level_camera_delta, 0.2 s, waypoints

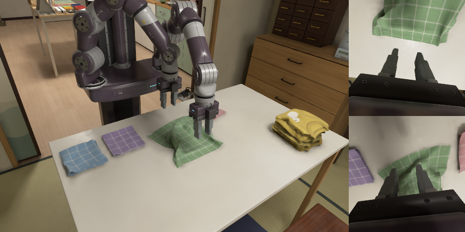R -5 526 882, -1 100 1, 84 1 54, 40. L 125 526 683, 6 99 -8, 84 0 54, 38. Base. Camera 1420, 2 56 83, 100 -4 0

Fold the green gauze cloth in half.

R501512500499499499500 L501511503500500500499 B500500500
